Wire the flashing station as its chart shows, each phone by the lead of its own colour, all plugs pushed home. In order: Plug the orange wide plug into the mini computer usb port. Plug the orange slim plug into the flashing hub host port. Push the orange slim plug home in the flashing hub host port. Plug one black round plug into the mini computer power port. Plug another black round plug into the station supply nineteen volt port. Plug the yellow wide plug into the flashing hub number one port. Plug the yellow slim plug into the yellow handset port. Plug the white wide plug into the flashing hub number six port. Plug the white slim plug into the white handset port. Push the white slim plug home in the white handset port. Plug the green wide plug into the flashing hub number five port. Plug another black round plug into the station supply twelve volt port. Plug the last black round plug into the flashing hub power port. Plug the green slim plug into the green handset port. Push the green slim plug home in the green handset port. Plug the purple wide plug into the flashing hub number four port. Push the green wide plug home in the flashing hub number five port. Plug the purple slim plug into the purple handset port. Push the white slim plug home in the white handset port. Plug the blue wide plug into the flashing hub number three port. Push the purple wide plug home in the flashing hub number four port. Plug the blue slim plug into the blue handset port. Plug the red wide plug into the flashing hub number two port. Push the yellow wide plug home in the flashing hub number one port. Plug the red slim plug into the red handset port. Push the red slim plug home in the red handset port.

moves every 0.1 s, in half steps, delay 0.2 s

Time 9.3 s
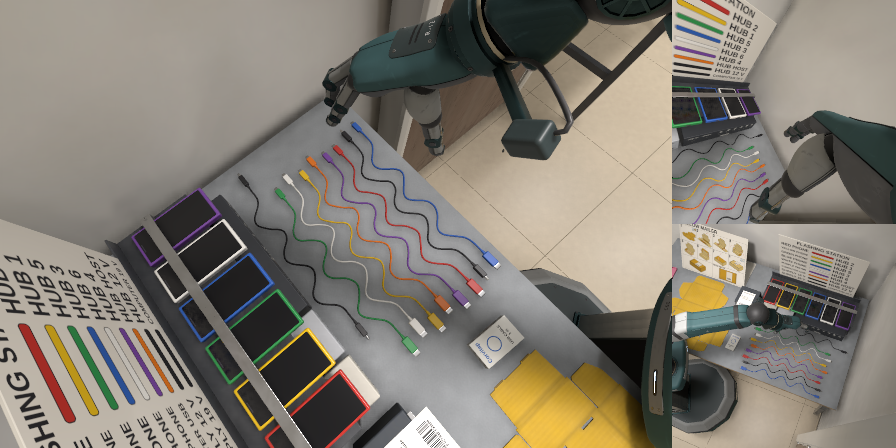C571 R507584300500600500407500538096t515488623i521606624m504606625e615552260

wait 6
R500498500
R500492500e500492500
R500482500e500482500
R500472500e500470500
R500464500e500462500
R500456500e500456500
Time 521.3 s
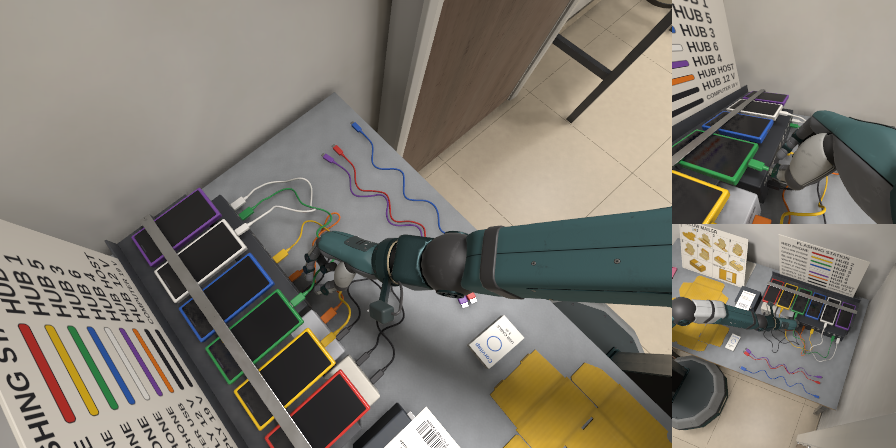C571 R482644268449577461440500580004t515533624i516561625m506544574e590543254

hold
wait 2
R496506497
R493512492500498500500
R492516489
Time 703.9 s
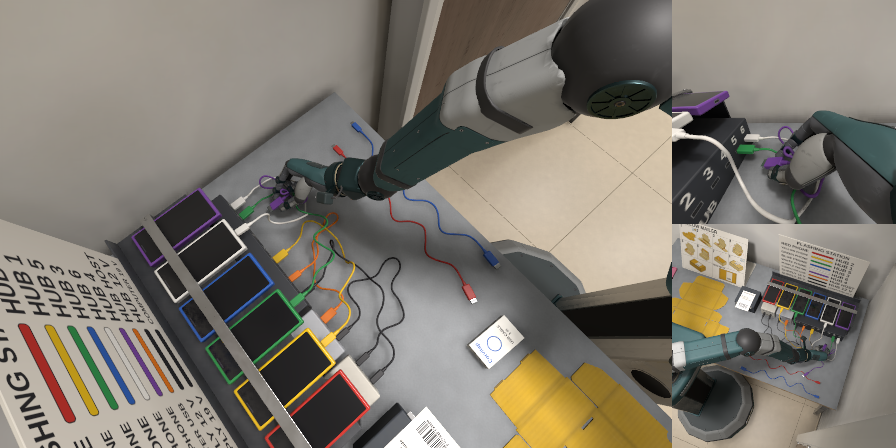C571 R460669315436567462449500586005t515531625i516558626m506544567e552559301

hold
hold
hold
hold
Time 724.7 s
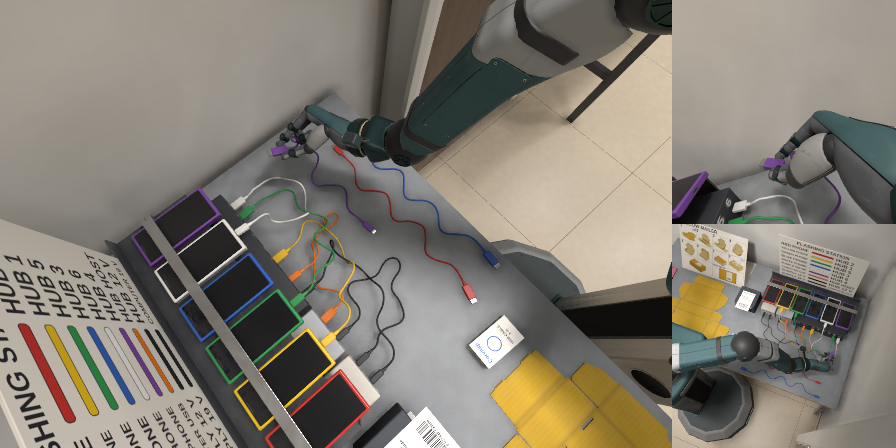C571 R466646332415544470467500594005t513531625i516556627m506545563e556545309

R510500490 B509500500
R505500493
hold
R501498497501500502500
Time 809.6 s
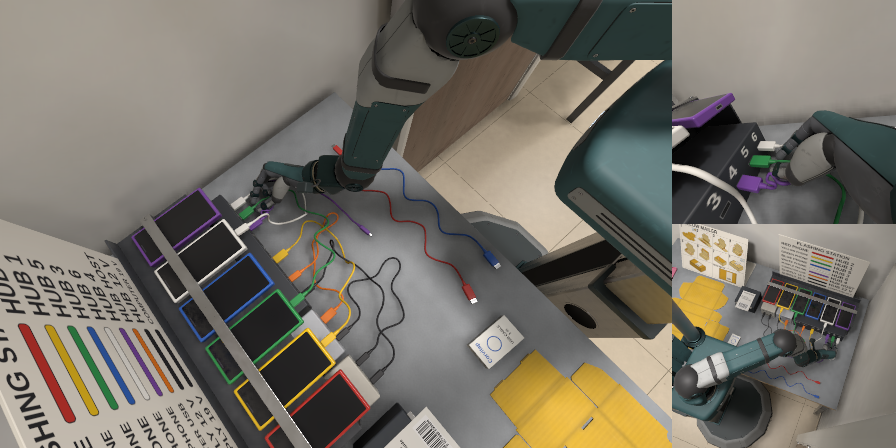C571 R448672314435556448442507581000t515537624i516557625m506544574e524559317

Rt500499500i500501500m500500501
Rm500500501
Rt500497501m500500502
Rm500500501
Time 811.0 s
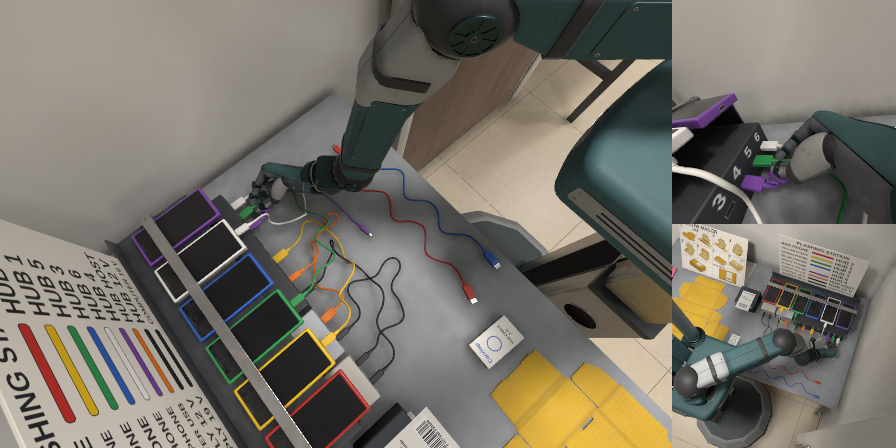C571 R447672313436556448442509581000t514538624i516557626m506543575e524558316

R494498497499500498500
R493498495t503499500
hold
R493498495498500501500t504499500
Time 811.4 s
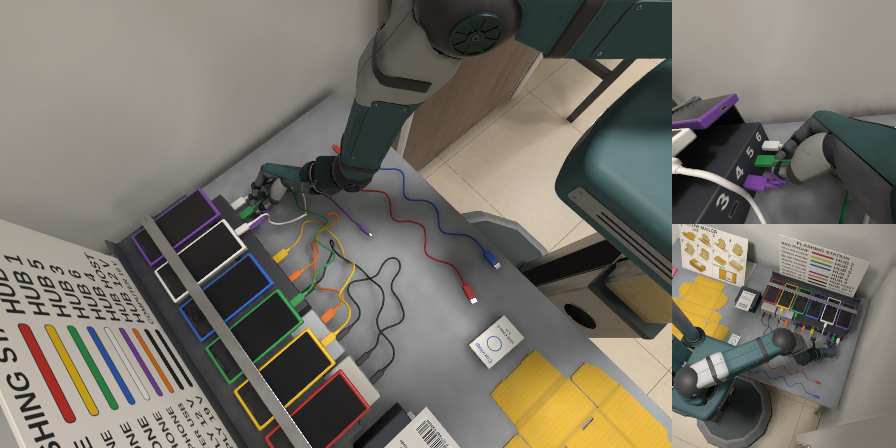C571 R447671313436556447442510581000t513538624i516557626m506544574e524558316

hold
Rt504499501i500498499
Rt505499501
R494500497
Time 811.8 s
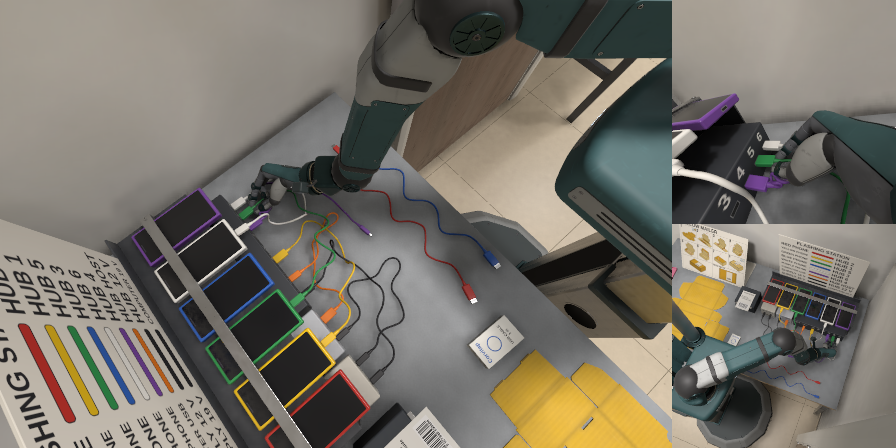C571 R447671312436556447442511581000t513538624i516557626m506544574e524557316

hold
Rt505499501
hold
Rt506499501m500500501
hold
Rt506499500
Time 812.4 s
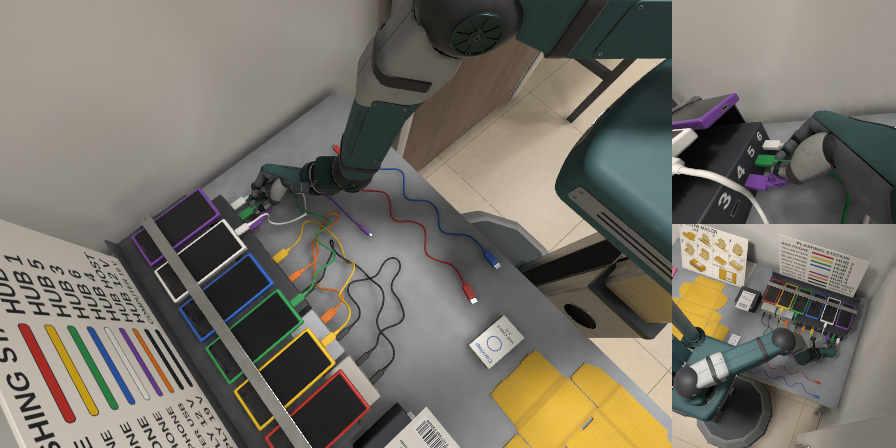C571 R447672312436556447442511581000t514537625i516556625m506544574e524558316

R491498496
Rt506499500
R488498495i500498500
Rm500500499
Rt507499500
hold
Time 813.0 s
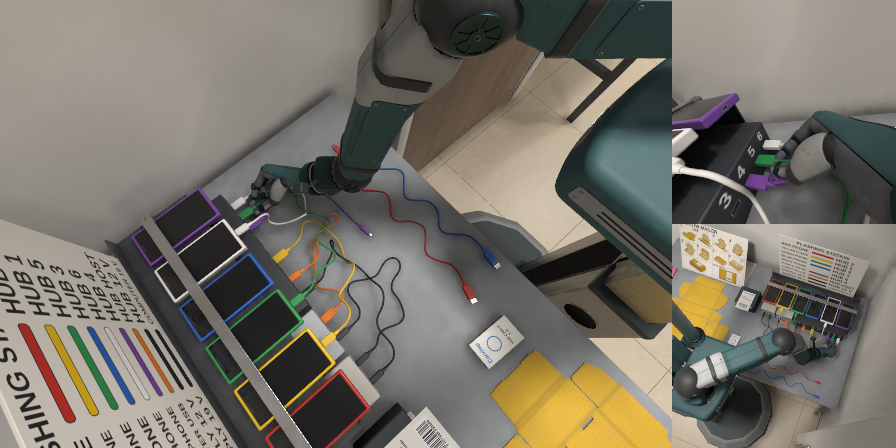C571 R447671312436556447442511581000t514537624i516557625m506544575e524557316

R491498496
R495498498t507500501
R496500502
R497500504
R499500503500500500500
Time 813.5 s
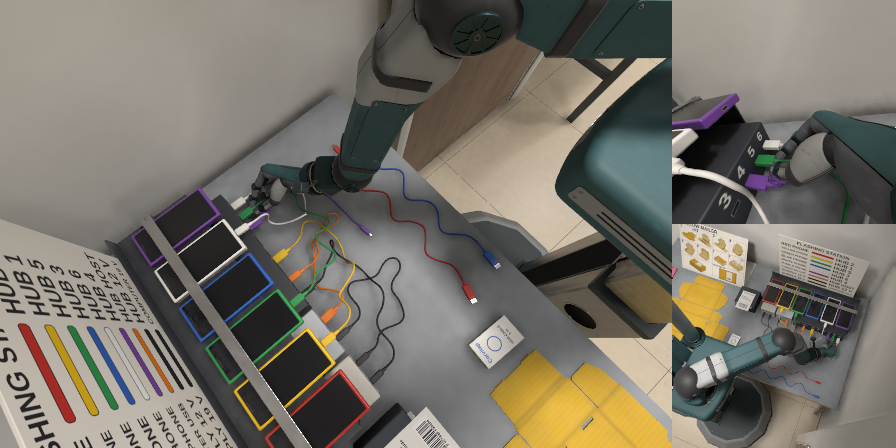C571 R447671312436556447442511581000t515537624i516556626m506543574e524557316

hold
Rm501501501
Rt504500500
Rt504496500i500504500
Rt503495500
Ri500505500m499500500
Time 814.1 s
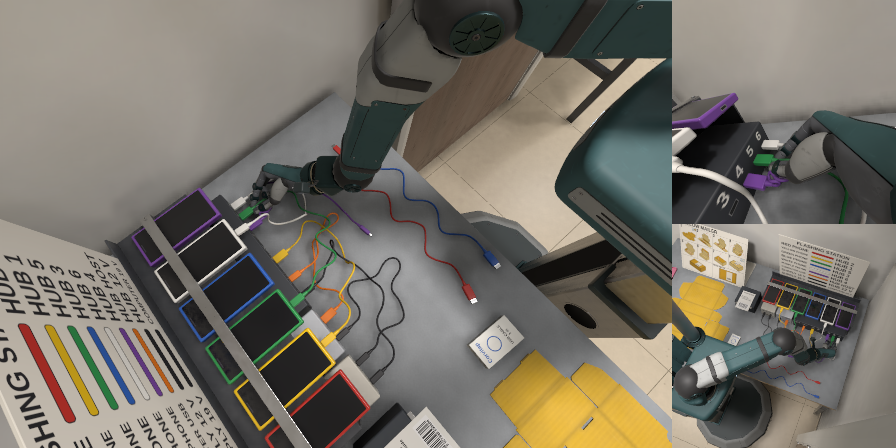C571 R447672313436556447442511581000t517537625i516556626m507544574e524557316

Rt502496500
Rt501497500i499501500m499499500
hold
Rt500498500
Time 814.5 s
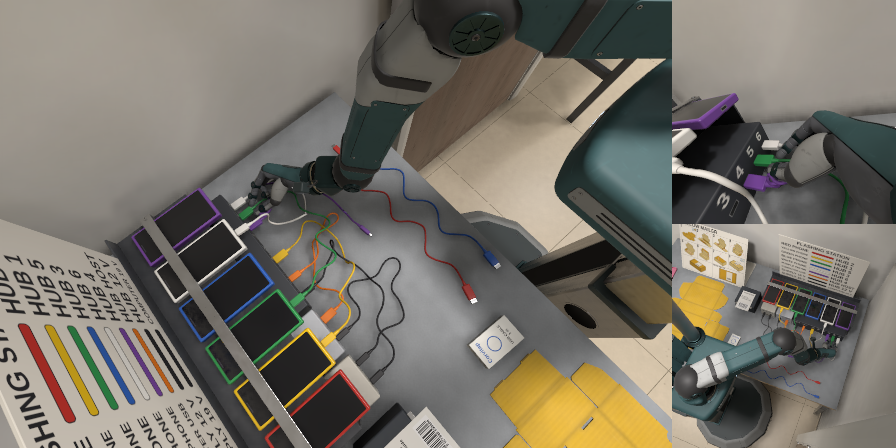C571 R447672313436556447442510581004t518533625i516560625m506544575e524557316

Rt500499500
hold
R501498502t499500500
R502494504
R506488506500502500500
R512480509
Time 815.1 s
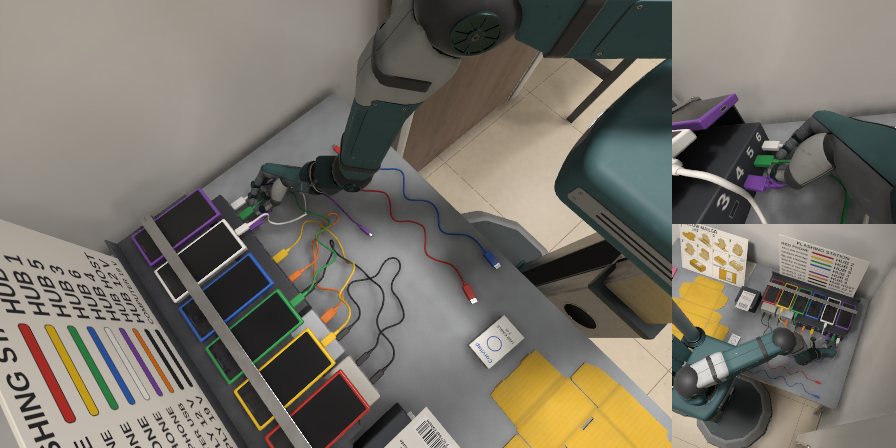C571 R447671313436556447442511581004t517532624i516560626m506543575e524557316

R516474512500502500500t499500501
R517470514500502500500
R516468512500502500500t499501500
R511478508
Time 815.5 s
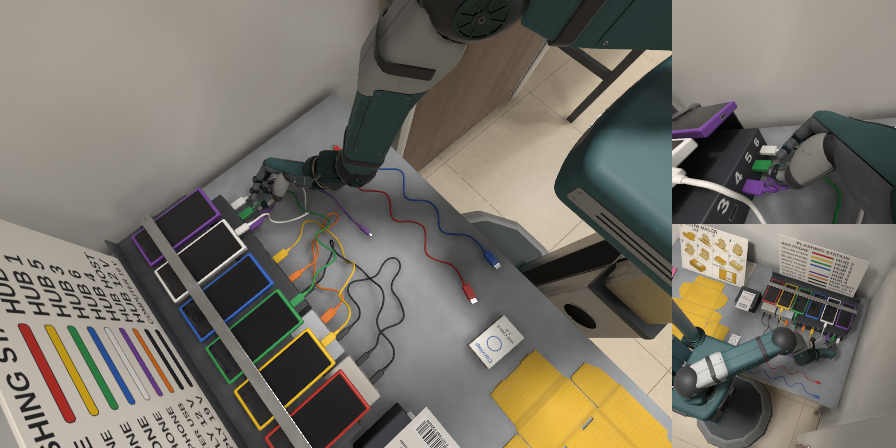C571 R449668314435556448443510582004t516532624i516560626m506543575e524553317

hold
hold
hold
hold
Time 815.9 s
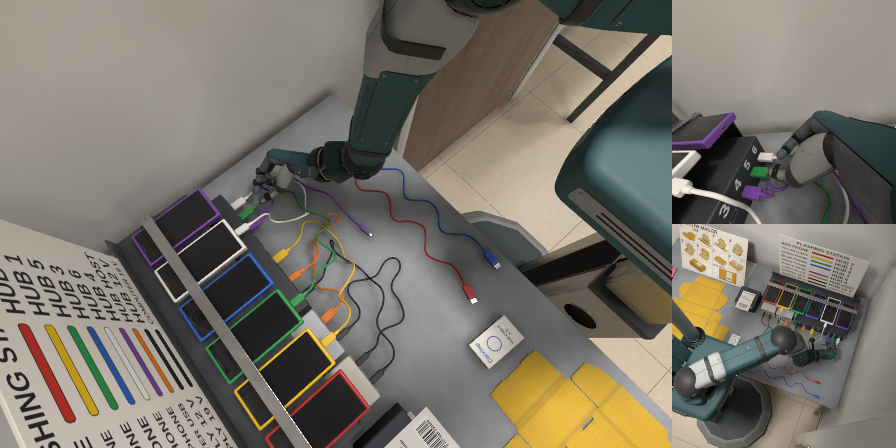C571 R451663316435556449444510582003t515533624i516560626m506543575e525548318

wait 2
R523478513498504501500
R547456522500506500500
R561444528502504499500
R564446522507502496500
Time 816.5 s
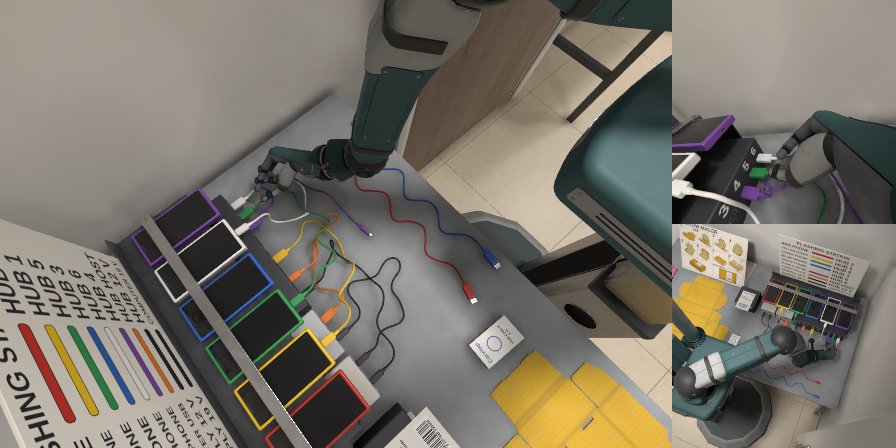C571 R454661318434556450445511583003t515533624i516560626m506543575e525547318

R570450512517494489500
R579454502526484481500
R586456494532478475500
R588460490533474473500
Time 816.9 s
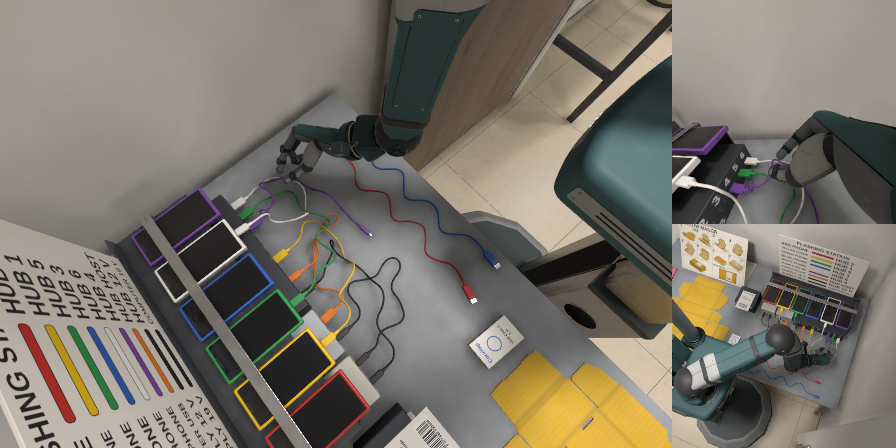C571 R468650322438563453445507583003t515533624i516560626m506543575e529533321

R585462488533470473500
R577466487531470474500
R552478490520480482500
hold
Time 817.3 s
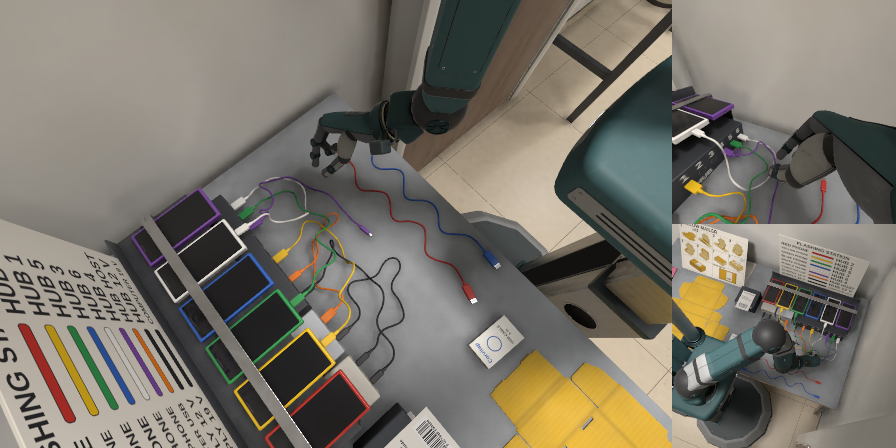C571 R486643321459582461431500572003t515533624i516560626m506543575e538516321

R504500498
hold
hold
Rt500495501i499507501
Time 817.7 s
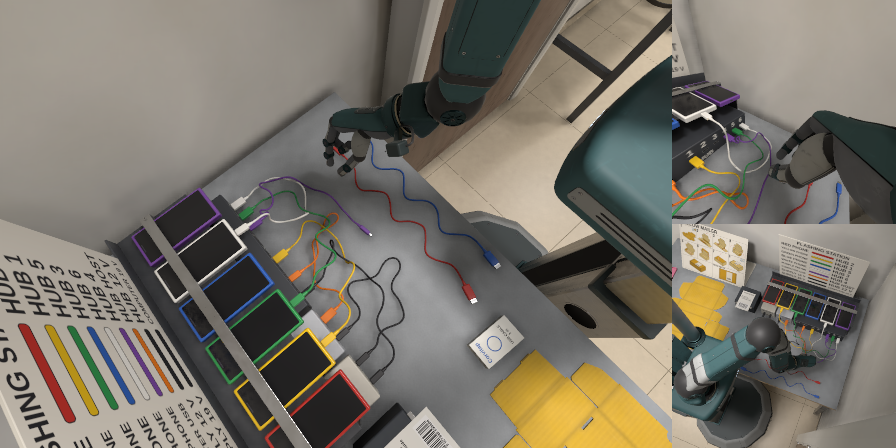C571 R491641320466587463427500568003t515533624i516560626m506543575e542510320

Rt500482503i499522503
Rt500466501i499536500
Rt500461498i499538497
Rt500470496i501526495
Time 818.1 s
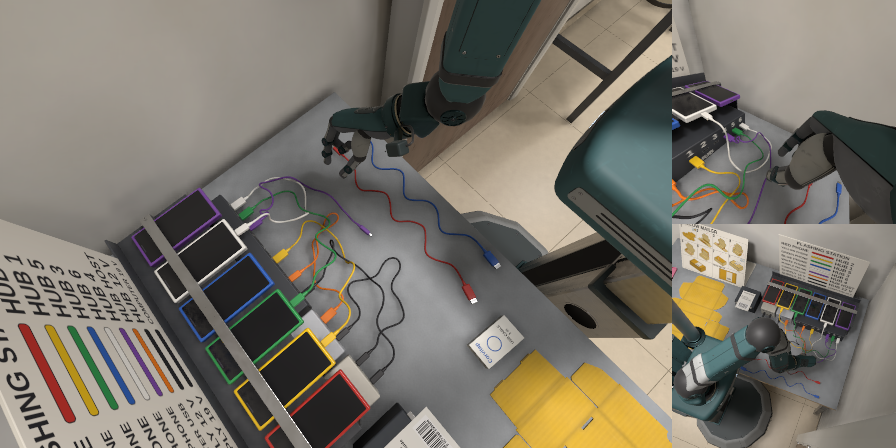C571 R491641320466587463427500568012t515528626i515567627m506543575e542510320

Ri501513497
hold
hold
hold
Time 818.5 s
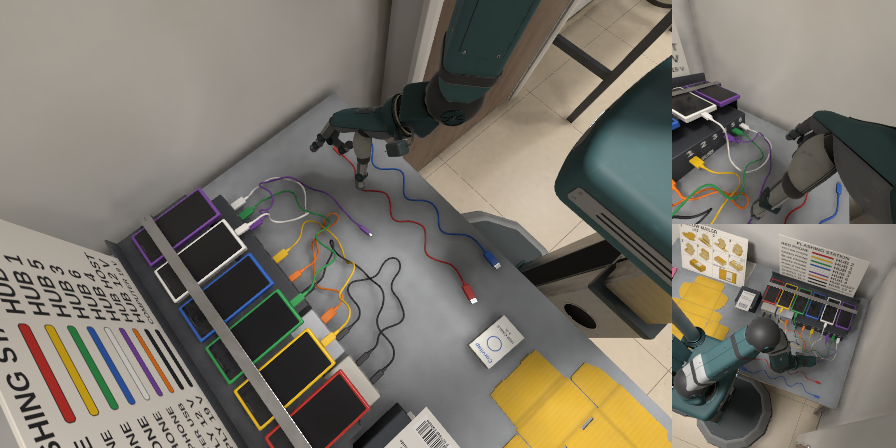C571 R491641320466587463427500568069t515489623i515603625m506543575e542510320

R506496490511486494500t500505501i500497501
R512492480522472490500t500515501i500489502
R518498474528464489500t500516499i500489501
R520506473530460488500t500513496i500487498
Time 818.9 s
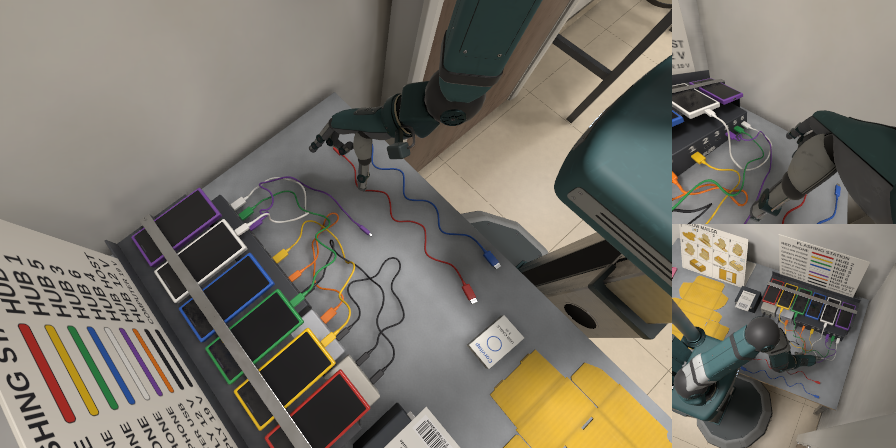C571 R492641319470589466423499563068t515491624i515604624m506543575e542509320

R523506476532458487500t500510489i500489492
R530506476533456486500t501511484i500487484
R540522482533456489500t501510486i501489484
R541546487533456489500t501512491i501490489
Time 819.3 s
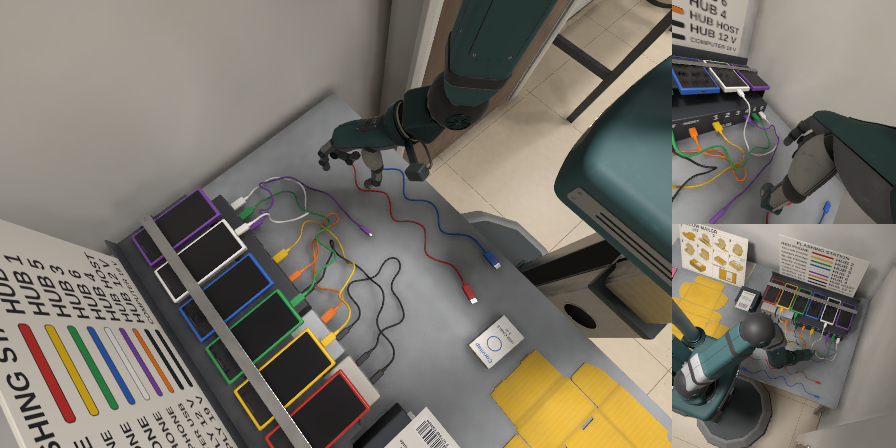C571 R497642315486597480408494538040t515509618i515586621m506543575e544506317

R525580479528458489500t501511497i501490497
R505606468523462492500t501512499i501488500
R495618462519464494500t500500499i500499499m500500499
R491612464518466495500t500498500i501496500
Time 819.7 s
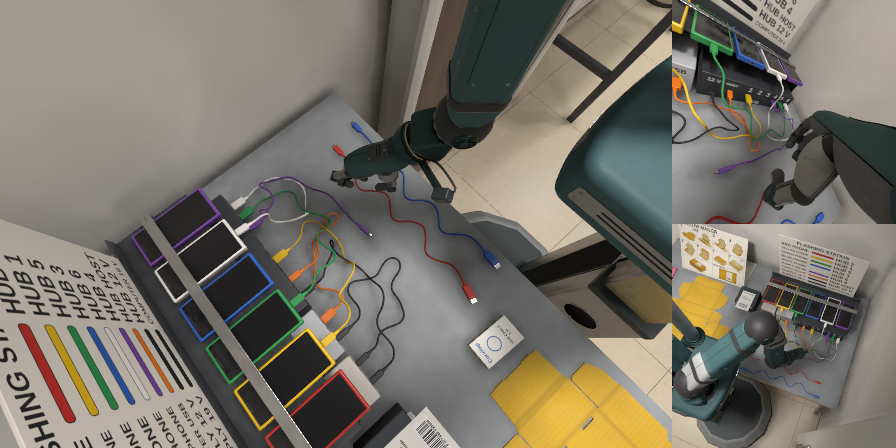C571 R504654312497600499400497507020t517523607i517572608m506543575e540512314

R496572477511478496500t500499500i500498499
Rt500500499i501492499m500500498
R501500497t500502500i500497500m500500501
Rt501503500i500500501m500500501
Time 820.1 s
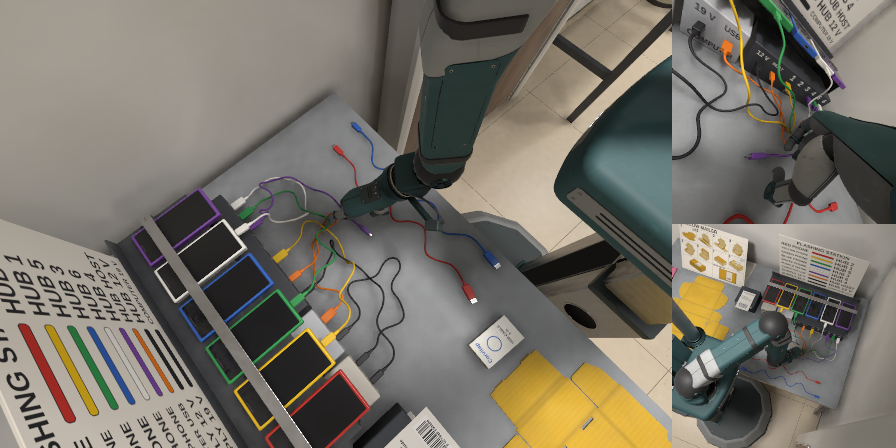C571 R502673307500600509401501488016t517524606i517567607m506543574e529531309

R499500498t500505499i500498499m500501500
Rt501504500i500501500m500501500
Rt500502499i500496498
Rt501501501i500501501m500500501
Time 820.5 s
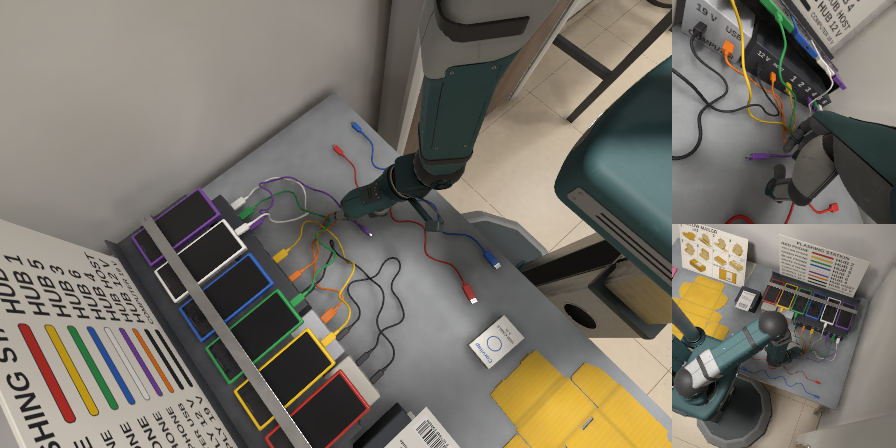C571 R502673306499600509401500488011t517528606i518565607m506544573e529531309

Rt500502500i500497500m500499500
Rt500500501i500502501m500500501
R500502500i500501500
R501516493500498500500
R499530485500496500500
R499532485500496500500
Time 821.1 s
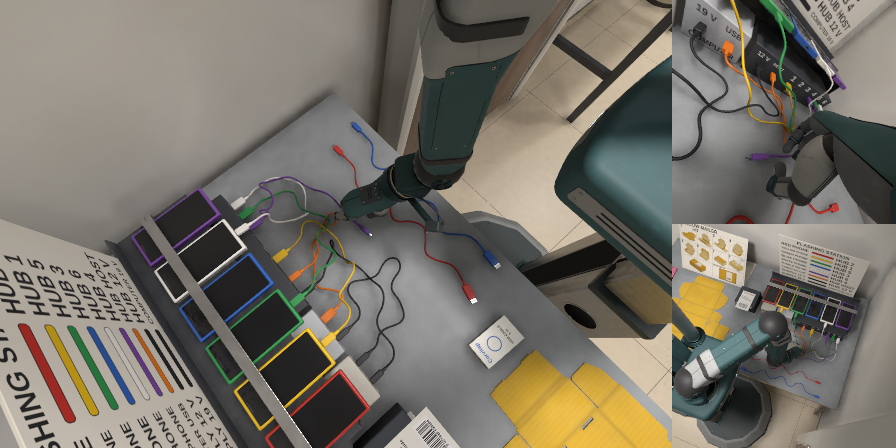C571 R502673306499600509401500488009t517529606i518565608m506544574e529532309

R497524490
R496514493500498500500
R495506491500498500500
R492502489500496500500
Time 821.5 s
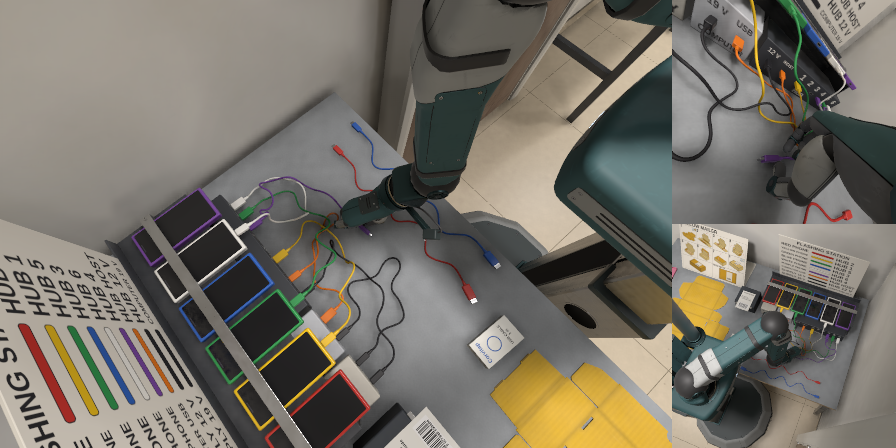C571 R502678304499600509401500486010t517529606i518565608m506544574e527537307

R490500490
R490500490
R490498490500498500500
R492496490
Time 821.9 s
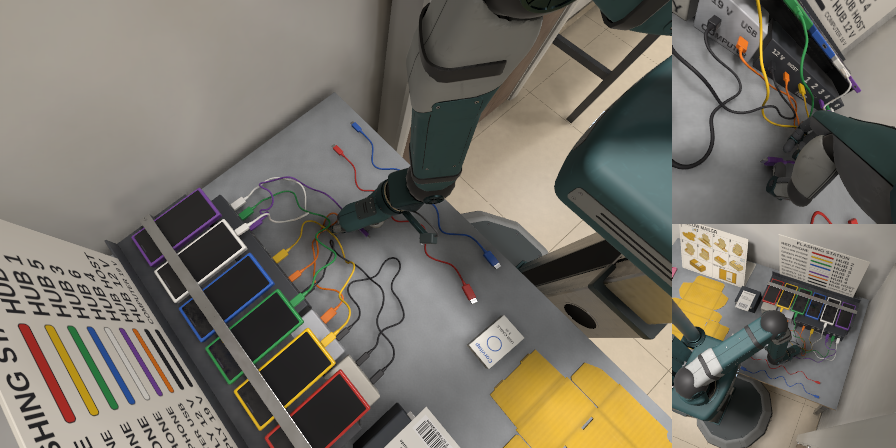C571 R501679302499600509401501484010t517529606i518565608m506544574e527538306

R493494492501498502500
R497486495
R502478499
R511464508500502500500
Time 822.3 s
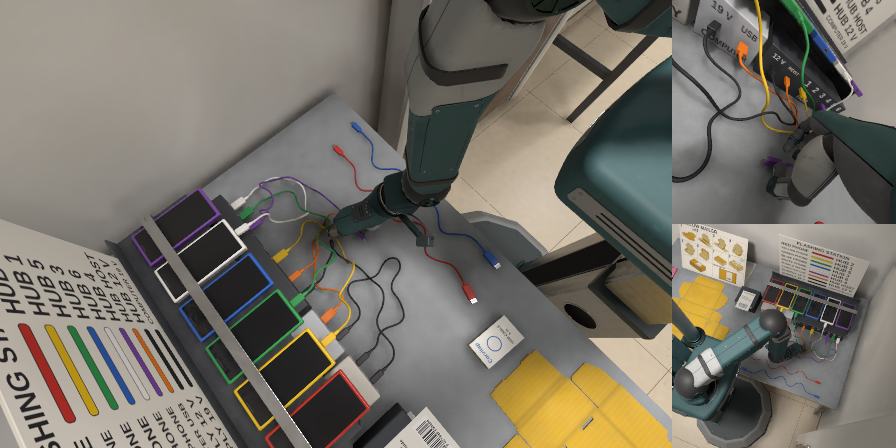C571 R499679300499600509402500482010t517529606i518565608m506544574e527538304

R517458514
R513470511500502500500
hold
hold
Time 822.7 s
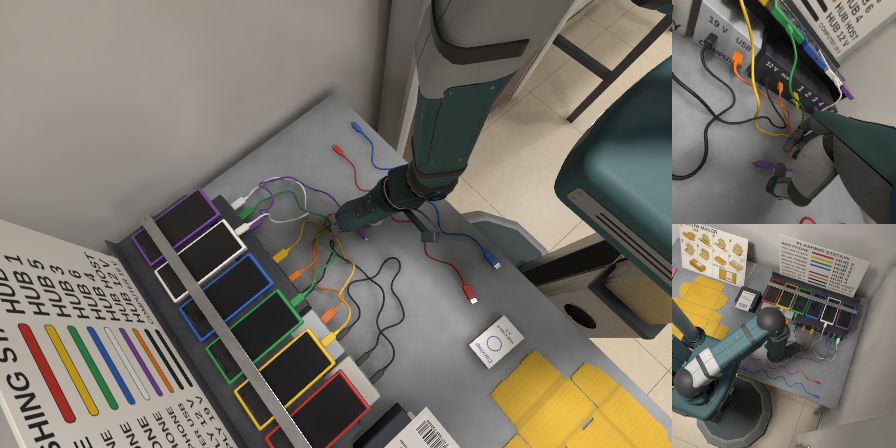C571 R500672301498600509401500483010t517529606i518565608m506544574e529531305

R500500500
hold
hold
hold
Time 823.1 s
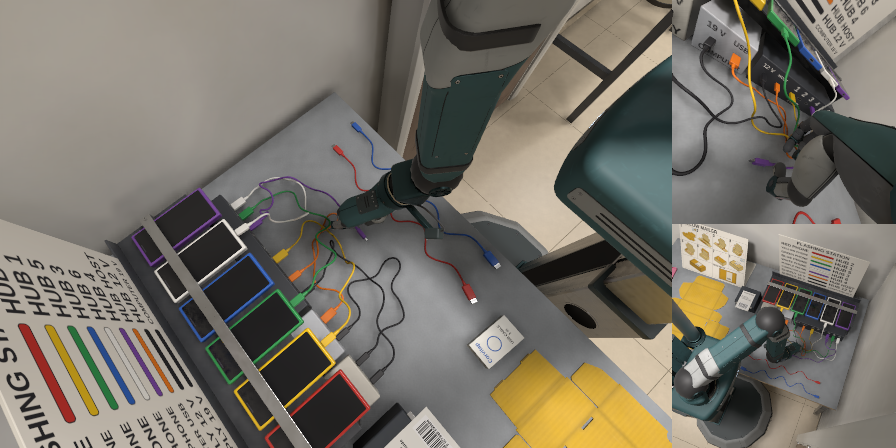C571 R501671302498600509401500483010t517529606i518565608m506544574e530530306

R505516493500498500500
R510532485500496500500
R512538484
R509532488500498500500
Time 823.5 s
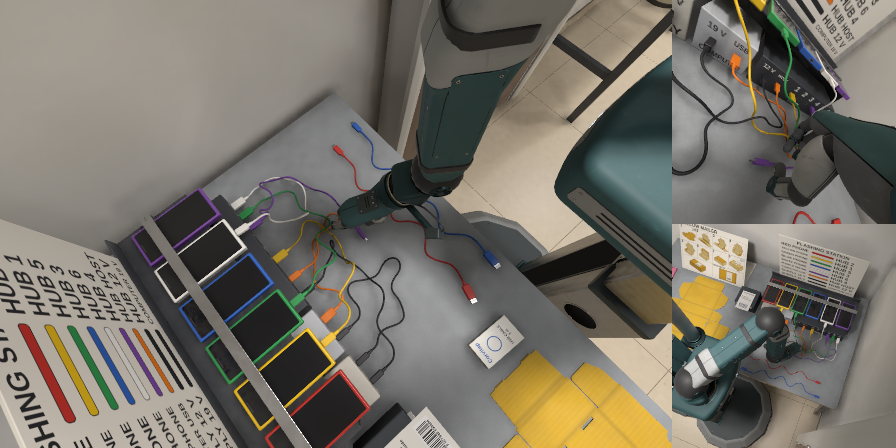C571 R501672301498600509401500483010t517529606i518565608m506544574e529531305

R509524495
R509516500
R509508504
R508502507500502500500
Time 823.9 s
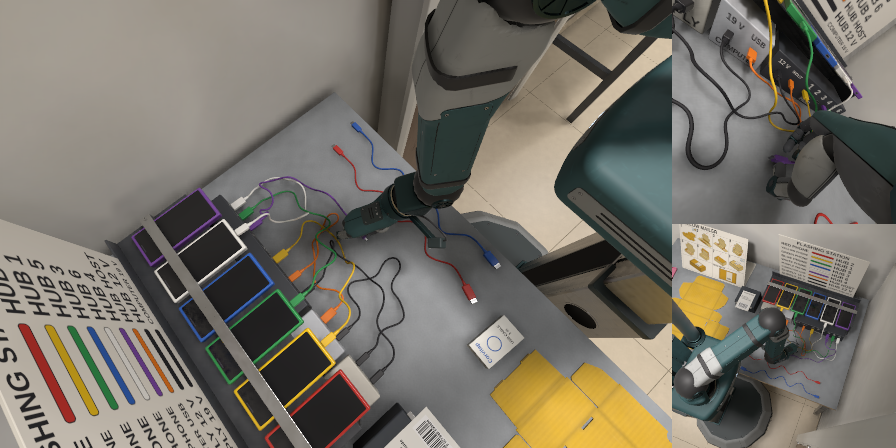C571 R503678299498600509402500481010t517529606i518565608m506544574e527537303

R511500508
R512500509500502500500
R512500509500502500500
R509498509500502500500
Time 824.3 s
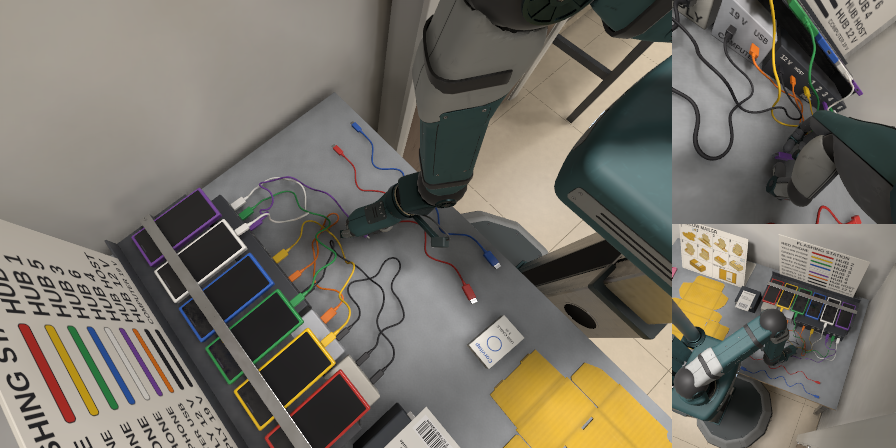C571 R505679300499600509402500482010t517529606i518565608m506544574e527539304

R508494507500502500500
R506488506
R498480505
R489474504
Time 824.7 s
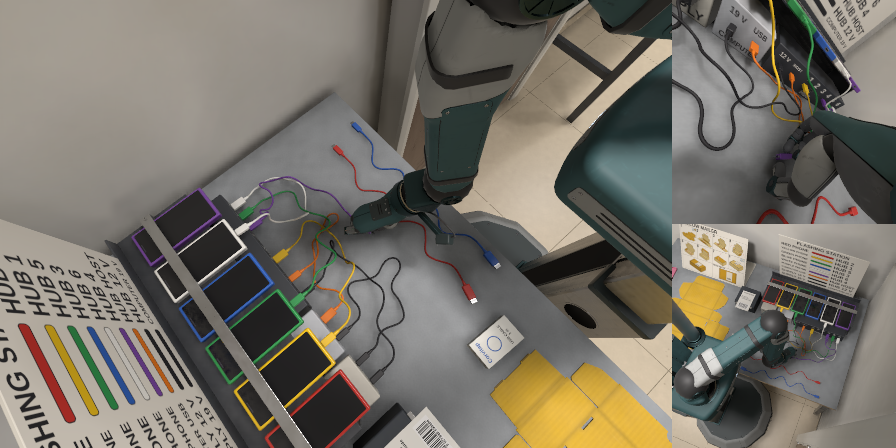C571 R507679301499600509401500483010t517529606i518565608m506544574e527538305

R477466504500502500500
R471464505
R478474505
hold
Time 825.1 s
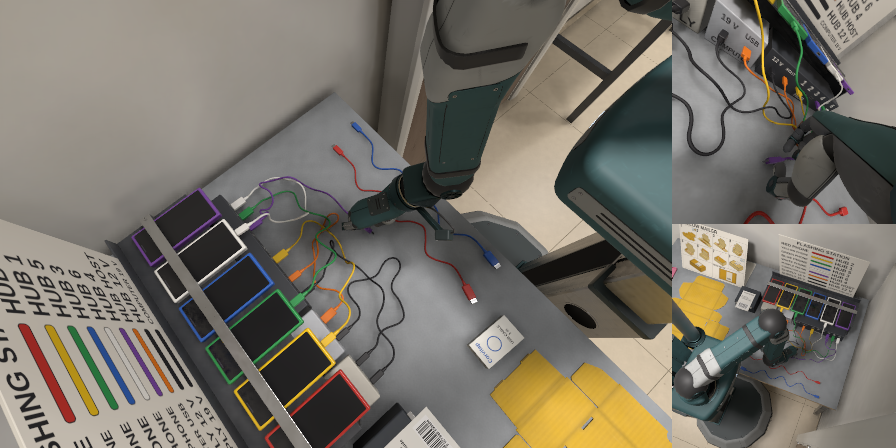C571 R506675302498600509401500484010t517529606i518565608m506544574e529533306

hold
hold
hold
hold
hold
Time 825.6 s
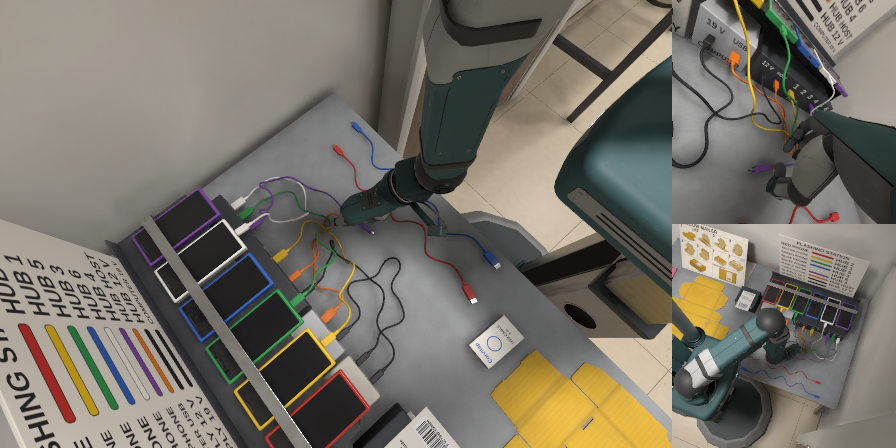C571 R502671303499600509401500484010t517529606i518565608m506544574e530530306

R503504501509488504500t500501500i500499500
R506508503517476506500t500505498i500496498m500500498
R509512504522472511500t500502500i500499500m500500499
R510510506522472511500t501505498i501495498m500500498
R510512506524472510500t500501501i500498501m500500501
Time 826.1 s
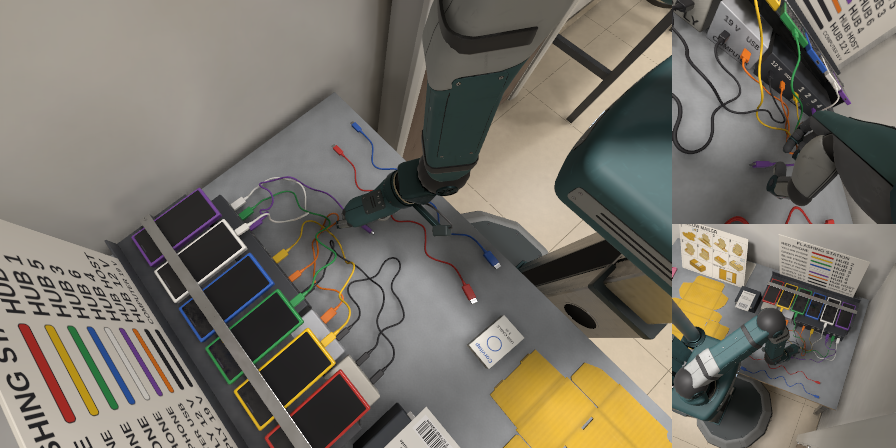C571 R503672303495599515403499477009t517530606i518564607m506544574e529531306

R509510504524472510500t500502499i500497499m500499500
R509512504525472512500t500499501i500500501m500500502
R510512506525472512500t500501499i500497499m500500499
R510512506524476510500t500498501i500501501m500500501
